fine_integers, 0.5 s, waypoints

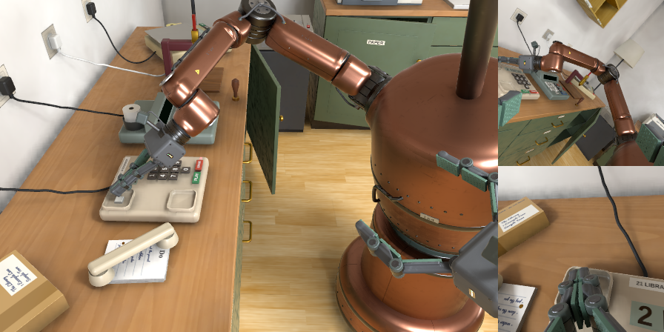R 826 -440 794, 78 -21 -59, -26 -97 0, 0. L 612 115 1048, -19 -98 -7, -89 14 43, 138. Camera 1030 290 1419, -50 -60 -63, -77 64 0
82620,-44019,79427,26765,-3584,13661,0,61167,11482,104841,13379,-10311,7092,13800

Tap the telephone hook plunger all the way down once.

82624,-44013,77227,26761,-3566,13664,15,61164,11468,104821,13378,-10315,7099,13797
